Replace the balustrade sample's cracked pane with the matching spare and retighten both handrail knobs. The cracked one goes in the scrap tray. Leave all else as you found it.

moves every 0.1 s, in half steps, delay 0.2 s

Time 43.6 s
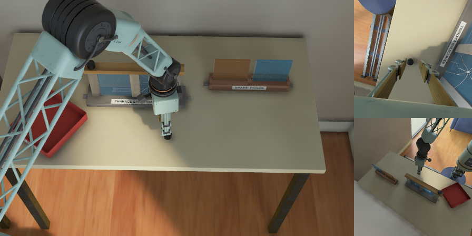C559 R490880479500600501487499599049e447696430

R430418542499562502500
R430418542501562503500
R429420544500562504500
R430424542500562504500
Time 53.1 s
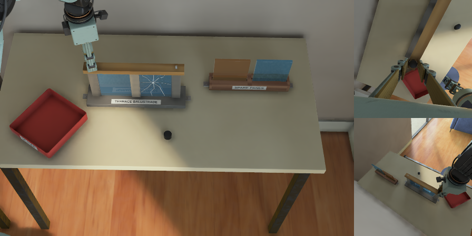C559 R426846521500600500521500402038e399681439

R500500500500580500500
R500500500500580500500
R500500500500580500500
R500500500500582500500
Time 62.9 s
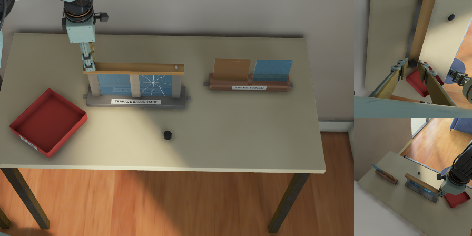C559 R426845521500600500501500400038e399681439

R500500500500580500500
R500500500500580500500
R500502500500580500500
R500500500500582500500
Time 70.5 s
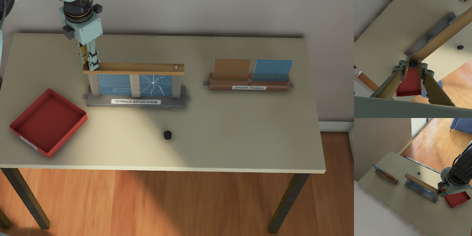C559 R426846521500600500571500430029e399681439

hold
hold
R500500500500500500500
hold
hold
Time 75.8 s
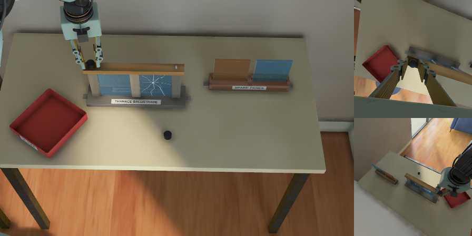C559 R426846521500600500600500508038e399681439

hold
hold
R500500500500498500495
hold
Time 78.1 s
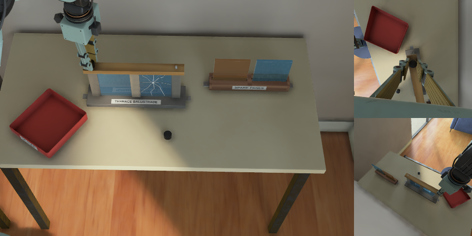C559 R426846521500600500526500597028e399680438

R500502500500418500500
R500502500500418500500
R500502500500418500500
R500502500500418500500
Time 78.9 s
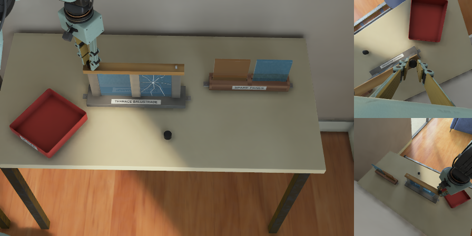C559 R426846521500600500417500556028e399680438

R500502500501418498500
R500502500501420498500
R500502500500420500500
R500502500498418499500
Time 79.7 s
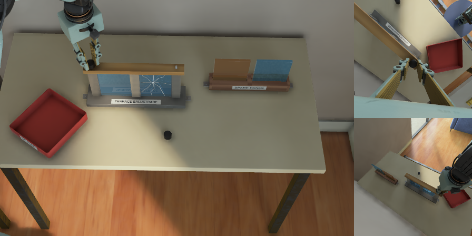C559 R426845521500600500421500439028e399680439

R500502500500420500500
R500502500500420500500
R500502500500420500500
R500500500500418500500
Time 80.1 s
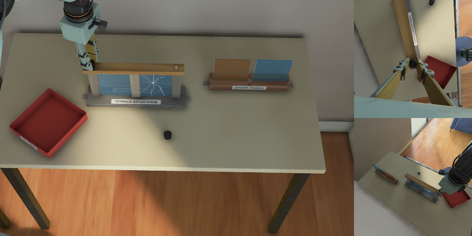C559 R426845521500600500471500404028e399681439

R500500500500418500500
R500500500500420500500
R500498500500420500500
R500498500500420500500
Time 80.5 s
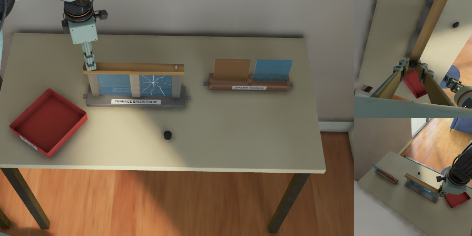C559 R426845521500600500532500405028e399681439

R500496500500420500500
R500496500500430500500
R500498500500460500500
hold
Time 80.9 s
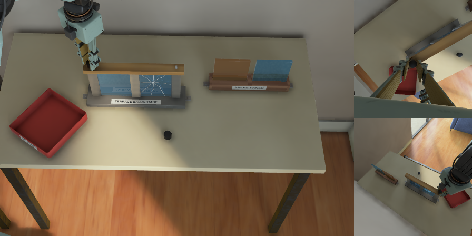C559 R426845521500600500580500441028e399680438

hold
R500500500500500500500
hold
R500492500
R500472500
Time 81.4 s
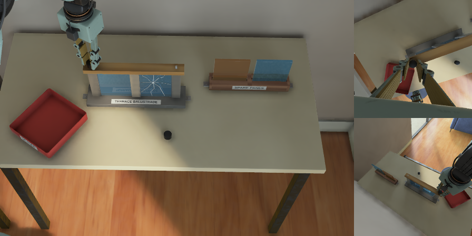C559 R426845521500600500587500450028e399680438

R501458487500502500500
R505464457500510500500
R510482426500516500500
R514502401499522502500
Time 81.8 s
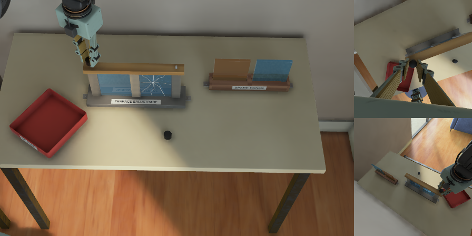C559 R426839519500600500586500449028e398678435

R515524398497526501500
R512554410497528501500
R510578426496526500500
R508598445496526500500
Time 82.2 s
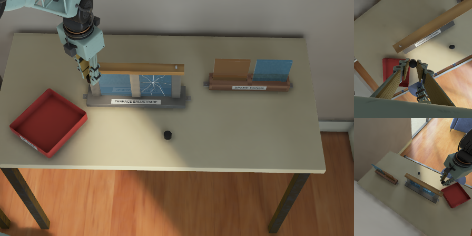C559 R429841498500600502575501434028e399670423

R507604457496526498500
R505606463499524497500
R504606465501522498500
R504604465501522498500
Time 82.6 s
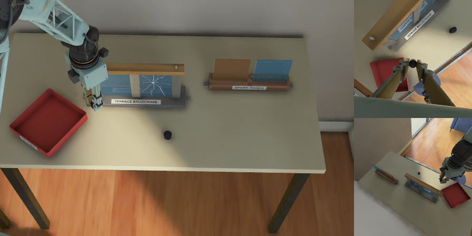C559 R431863487499600500561500421028e406676429

R503598467500522500500
R502582475500518500500
R503564484500510500500
R501548492501504498500
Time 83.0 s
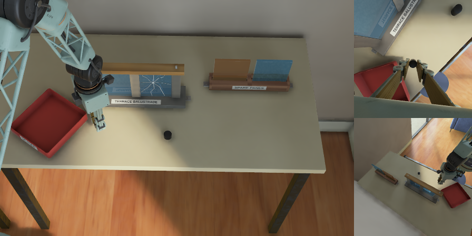C559 R432885479499600500547500412028e414688442

R500536496
R500520500
R500508500500500500518
hold
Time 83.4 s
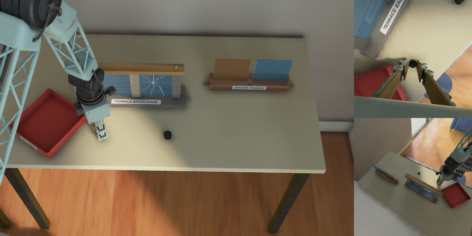C559 R432895478500600500544500410028e418696449

hold
hold
hold
hold
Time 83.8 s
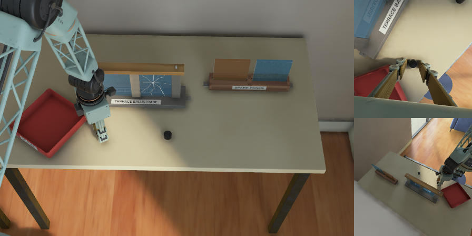C559 R432896478500600500544500410046e419697449

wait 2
R500474500500500500514
R502446501
R504426506498504495500
R509426515498506488500
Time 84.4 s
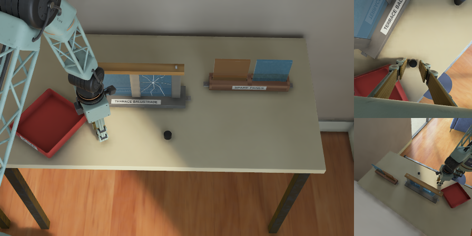C559 R432892478500600501544501410050e418696448

R512434518498508484500
R517440520500510480500
R519442528500512478500
R521434528499514476500
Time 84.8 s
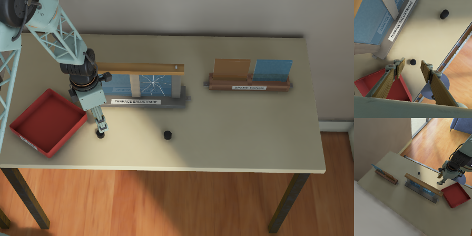C559 R434877481509600500539497408060e410684439

R525422533501514472500
R528414540503516467500
R535408550506518461500
R543412562505520457500
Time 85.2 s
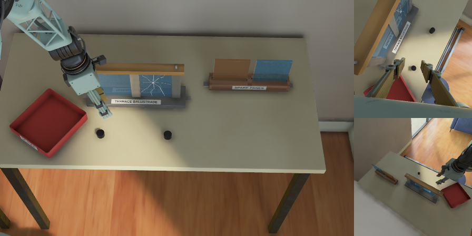C559 R439861487526597500529492404060e400677434

R552428572509522454500
R558446583511520453500
R564468590511518453500
R564486590513516455500
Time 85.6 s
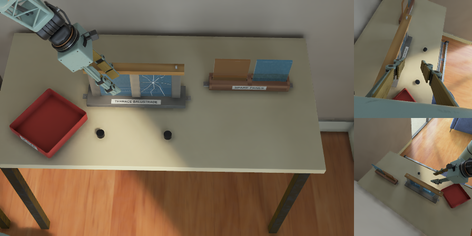C559 R449844501552585499511492401060e390675434

R551500574511510463500
R536506552509506473500
R519504528505500483500
R507504509504498491500
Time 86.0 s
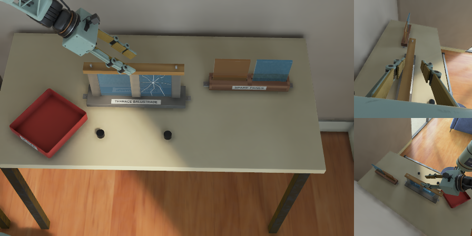C559 R461841518572570497498498400060e387687449

hold
hold
hold
hold
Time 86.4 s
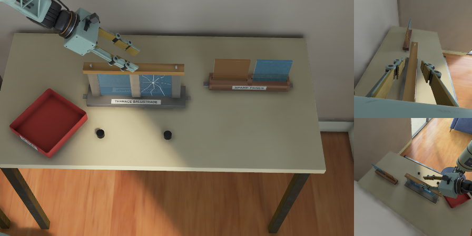C559 R462841520575566499498500400060e387690453

R500520500
R500538500
R499548502498500499500
R500542500
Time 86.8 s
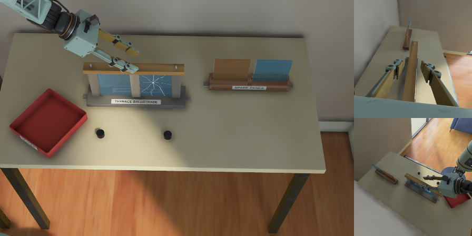C559 R462844520576566499498500400060e387691453

R500524500
hold
R498500499
R500502500500500500467
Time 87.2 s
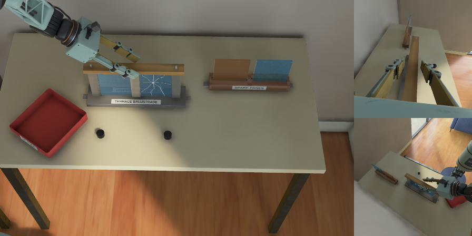C559 R462851520576565498498500400060e387697459

R500500500500500500500
hold
R500500500
hold
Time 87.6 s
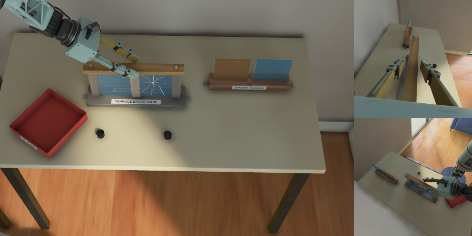C559 R462851520576565498498500400051e387697459

hold
hold
hold
hold
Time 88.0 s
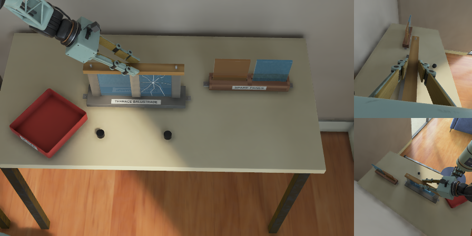C559 R462851520576565498498500400037e387696459

hold
R500476500
R500450500
R501434498
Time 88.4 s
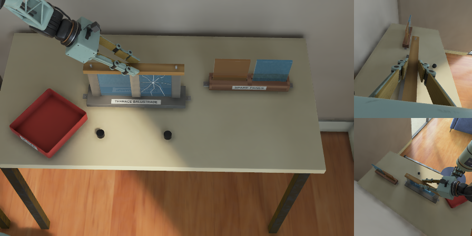C559 R462851520576565498498500400036e387696459

R503434493
R511448468
R520466439
R529494417
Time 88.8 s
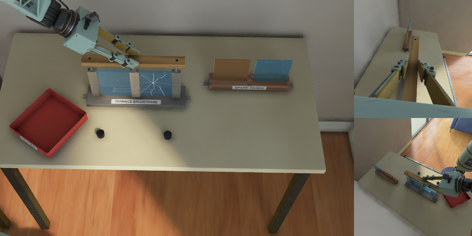C559 R463837519575566499498500400036e386689451

R531520407
R530554419
R520582443
R511602468
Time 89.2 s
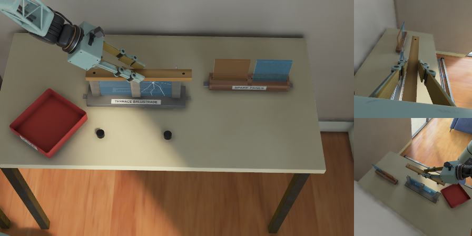C559 R469838501576565501500501400036e390681442

R504610484
R501612494
R500610496
R501606494
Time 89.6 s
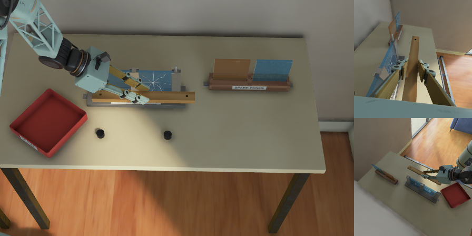C559 R472861494576565498498500400036e396693453

R501600494
R500582496
R499564497
R499552497
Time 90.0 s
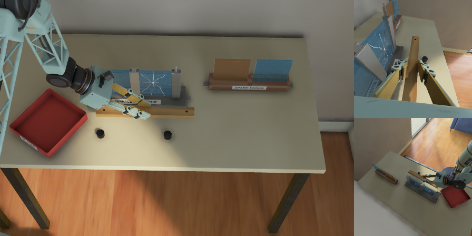C559 R472883493577564498498500400036e400712468

R500544500
R500526500
R500510500501500503517
hold
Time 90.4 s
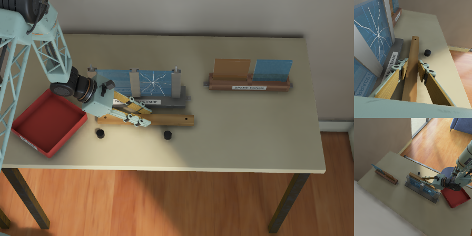C559 R472895493576565498498500400036e402723475

R499502502
hold
R500500500
hold
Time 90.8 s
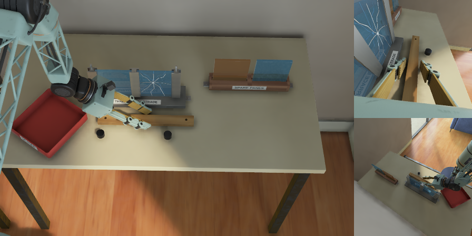C559 R472895493576565498498500400054e403723475

hold
hold
R500474500
R502444501500500500488
R501412503500500500500
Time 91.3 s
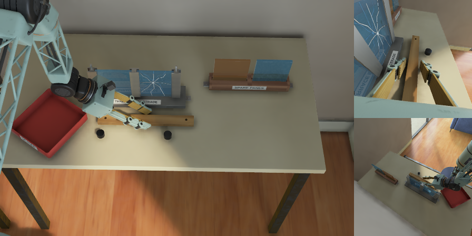C559 R472895493575566498498500400054e403723475

R503398508
R503386512
R506386516
R509388519
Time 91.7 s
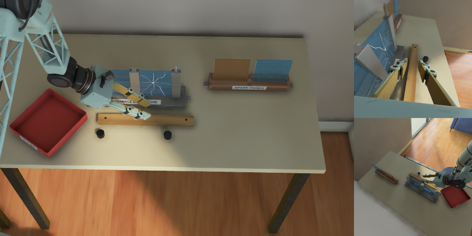C559 R472878494576566499498500400042e401708466

R512392527
R522408551499500497500
R532430572
R537466586
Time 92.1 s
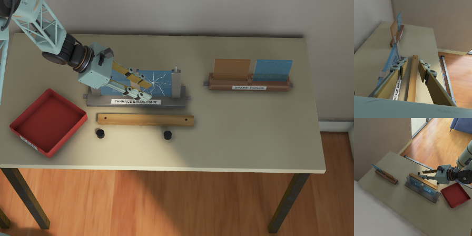C559 R474853498575566499498500400042e397691451

R537498586
R527530564
R516550535502498494500
R505558513
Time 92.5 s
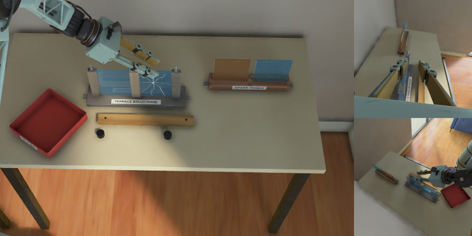C559 R481844515575566497497499400042e399692451

R499562506
R497556501
R498550499502498501465
R501530498
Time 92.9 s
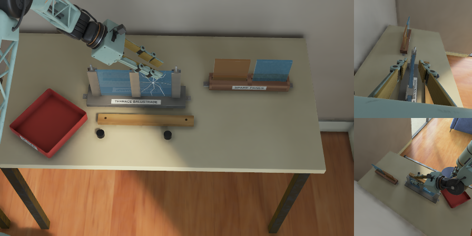C559 R483856520576565498497499400042e401702460

R501510498
R500500500500500500500
hold
hold
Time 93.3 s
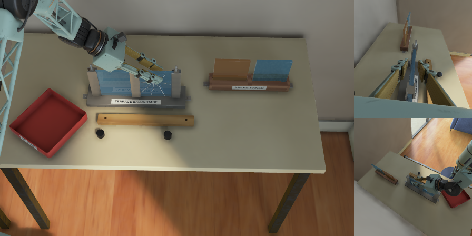C559 R483862520576565499498500400031e402706463

hold
hold
hold
hold
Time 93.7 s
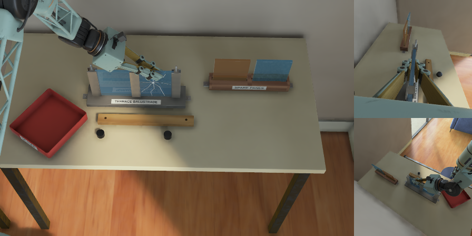C559 R483862520576565498498500400010e402706463

hold
hold
R500500500
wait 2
R500472500
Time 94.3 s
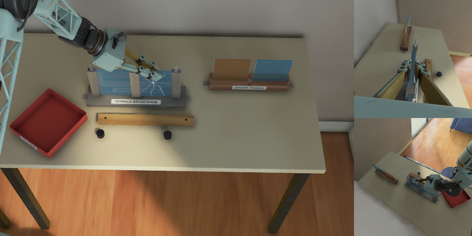C559 R483862520576565498498500400010e402706463

R500444500
R498420499
R497408501
R498406499
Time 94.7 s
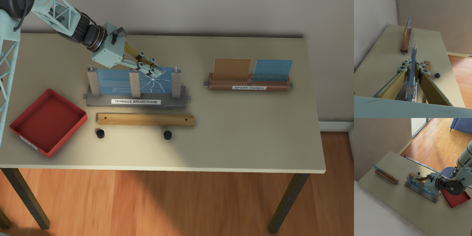C559 R483855520576565498498500400010e401702461

R499406502
R499410502
R500408500
R500408500
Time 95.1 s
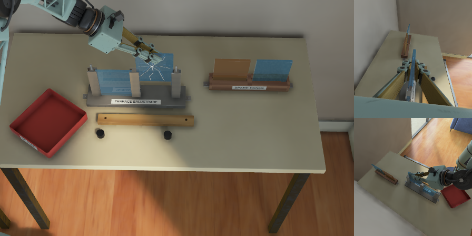C559 R483835520576565498498500400010e398690450

R496410498
R484416491503502497500
R469426480506506496500
R442454462508510497500
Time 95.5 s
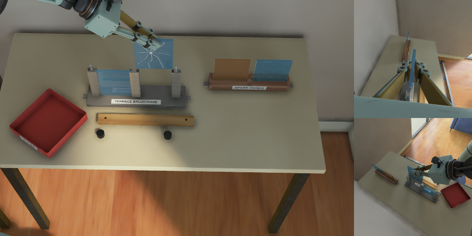C559 R482816519575566498498500400010e395680440

R420484448508514497500
R409498444509518495500
R404506444510520498500
R405514448509522499500
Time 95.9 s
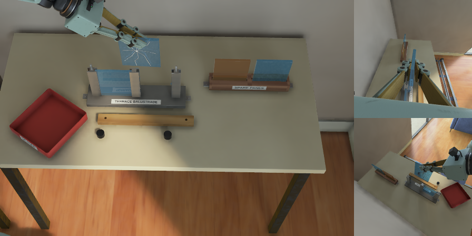C559 R468808510577563498491508401010e387672430

R404524455509520499500
R404536466510520498500
R403544472512520497500
R406554480512520498500
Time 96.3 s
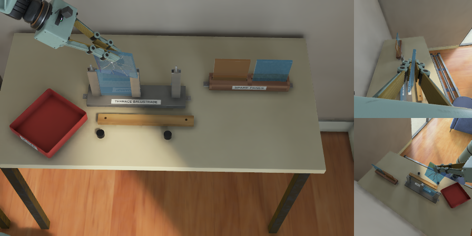C559 R448812500578562493478517404010e376669428

R409560483510520498500
R410564488510518498500
R411566490512518498500
R413566491512516498500
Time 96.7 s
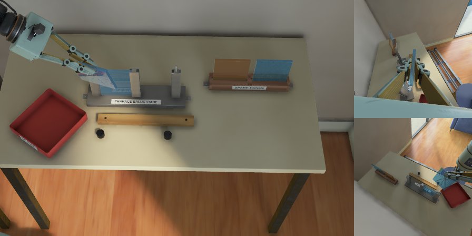C559 R428823495579560488467527410010e365675436

R414566492512516498500
R413566491512516497500
R413566491512516497500
R412568493512516497500
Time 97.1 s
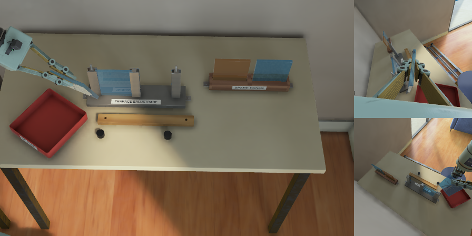C559 R409837493580559485458536417010e352684447

R416566493512516497500
R429554494512514498500
R448540495509510499500
R473522497
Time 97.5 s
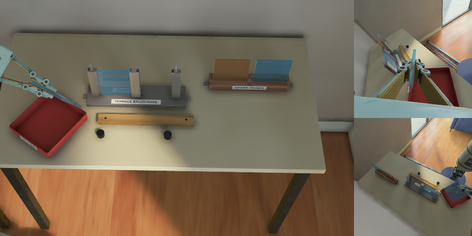C559 R390852492580556481451545426010e337696457

hold
hold
R500498500
R500502500
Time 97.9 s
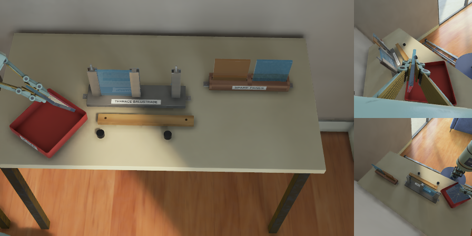C559 R385856491579557480448546428010e332701459

R503518503
R507538509
R510548513501500498500
R509546510
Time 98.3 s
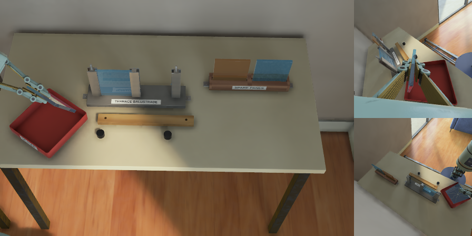C559 R386859492579558480448546428010e332702460

R506536507503498499500
R504526506
R500514504
R500506500501500503540
